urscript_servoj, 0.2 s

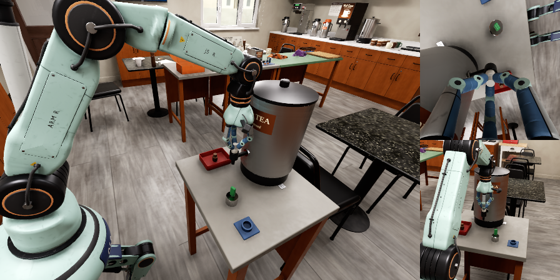R joints -3 17 86 -1 66 -131, 502 25 981, 1 0 -100, -70 72 -1, 11, tips 0 -13 146, 12 7 147, -12 7 147. Torso joints 174. Camera 211 -436 1365, 32 76 -57, 93 -37 3
servoj([-0.0535, 0.2882, 1.5015, -0.0157, 1.1520, -2.2821])
rq_move(236)
set_thumb([0.000, -0.013, 0.146])
set_index([0.012, 0.007, 0.147])
set_middle([-0.012, 0.007, 0.147])
set_torso([0.174])

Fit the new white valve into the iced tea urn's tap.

servoj([-0.0533, 0.2969, 1.5210, -0.0152, 1.1227, -2.2822])
rq_move(255)
set_thumb([0.000, -0.006, 0.143])
set_index([0.001, 0.000, 0.140])
set_middle([0.000, 0.001, 0.141])
